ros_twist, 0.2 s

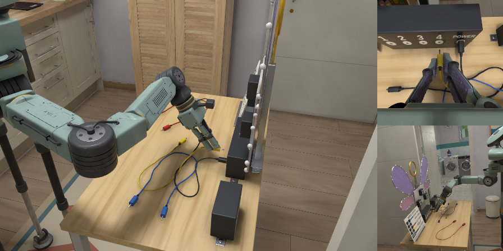R 701 320 62, 56 9 -82, 17 -99 0, 13. Base. Camera 1003 -451 675, -37 74 -55, 89 45 1

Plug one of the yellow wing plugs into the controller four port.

twist: {linear: {x: 0.001, y: 0.001, z: -0.002}, angular: {x: 0.00, y: 0.00, z: 0.00}}
gripper: {position: 0.000}
cmd_vel: {linear: {x: 0.000, y: 0.000}, angular: {z: 0.00}}
